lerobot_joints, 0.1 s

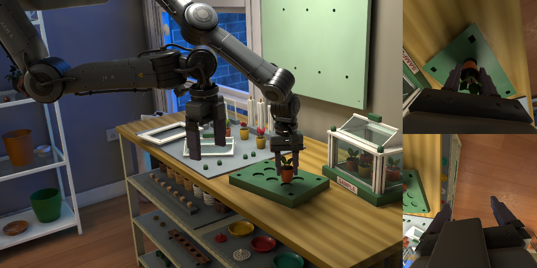R joints 16 -10 -30 79 -2 -98 34, 463 22 264, 0 0 -100, 0 -100 0, 94. L joints 44 -3 65 22 49 -30 33, 507 355 81, 0 1 -100, -87 -50 -1, 40. Torso joints 743. Base. Camera 1068 -785 643, -58 75 -32, 80 59 -7
{"right_j1.pos": 15.9, "right_j2.pos": -10.0, "right_j3.pos": -30.4, "right_j4.pos": 79.1, "right_j5.pos": -2.0, "right_j6.pos": -97.9, "right_j7.pos": 33.9, "right_grip.pos": 100, "left_j1.pos": 44.4, "left_j2.pos": -2.9, "left_j3.pos": 65.2, "left_j4.pos": 22.2, "left_j5.pos": 49.0, "left_j6.pos": -30.4, "left_j7.pos": 32.9, "left_grip.pos": 43, "t1.pos": 742.6, "forward.pos": 0.0, "left.pos": 0.0, "turn_left.pos": 0.0}

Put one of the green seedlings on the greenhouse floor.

{"right_j1.pos": 16.0, "right_j2.pos": -10.1, "right_j3.pos": -30.5, "right_j4.pos": 79.1, "right_j5.pos": -2.0, "right_j6.pos": -97.9, "right_j7.pos": 33.9, "right_grip.pos": 100, "left_j1.pos": 44.9, "left_j2.pos": -0.5, "left_j3.pos": 64.5, "left_j4.pos": 16.8, "left_j5.pos": 47.1, "left_j6.pos": -29.1, "left_j7.pos": 36.0, "left_grip.pos": 38, "t1.pos": 742.6, "forward.pos": 0.0, "left.pos": 0.2, "turn_left.pos": 0.0}
